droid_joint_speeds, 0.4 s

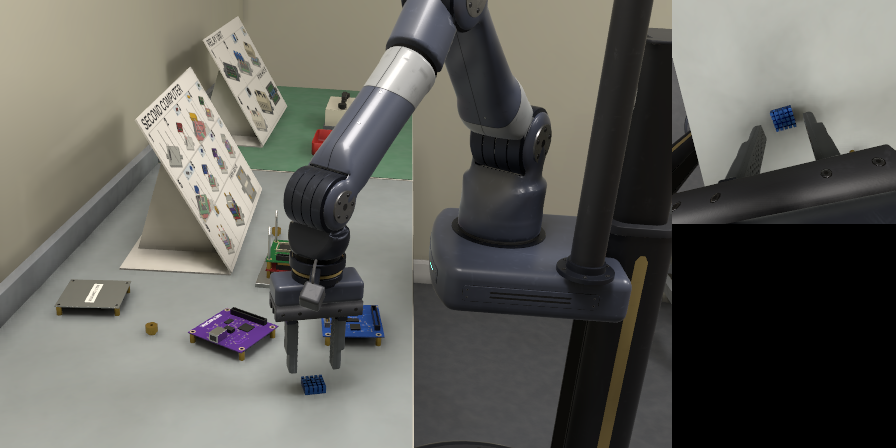R joints -57 51 75 0 53 129, 341 436 46, 0 0 -100, 95 32 0, 46. Torso joints 537. Base. Camera 263 1322 605, 6 -92 -38, -100 -8 4

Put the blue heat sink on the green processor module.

[0.01, 0.11, 0.03, 0.00, -0.14, -0.01, 0.58, 0.000, 0.000, 0.000, 0.000]
